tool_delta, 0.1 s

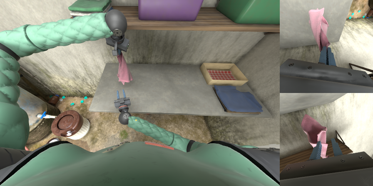R -148 590 418, -24 -9 97, -97 0 -24, 33. L -132 335 541, -17 88 44, -93 -29 21, 3. Base. Head 0 55. Camera 1571, 0 82 57, 100 0 0

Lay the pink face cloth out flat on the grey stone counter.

R500500500 L501501500502503487499 B500500500 E501500
